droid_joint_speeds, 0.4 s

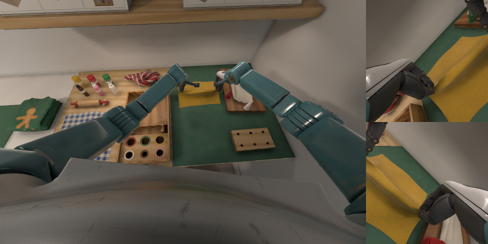R joints 61 20 -67 60 37 -48 33, 644 -146 58, 1 0 -100, 98 19 1, 0, tips 15 30 124, 21 44 123, 4 45 124. L joints 47 0 -41 63 0 -67 45, 613 60 58, 1 0 -100, -100 -8 -1, 0, tips 15 -36 124, 21 -50 125, 4 -48 126. Torso joints 328. Base. Camera 124 6 603, 45 4 -89, 10 -100 0

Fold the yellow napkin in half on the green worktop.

[0.00, 0.01, 0.00, 0.02, 0.00, -0.01, 0.00, 1.00, 0.000, 0.000, 0.000, 0.000, 0.000, 0.000, 0.000, 0.000, 0.000, 0.00, 0.00, 0.00, 0.01, 0.00, -0.01, 0.00, 1.00, 0.000, 0.000, 0.000, 0.000, 0.000, 0.000, 0.000, 0.000, 0.000, 0.000, 0.000, 0.000, 0.000]
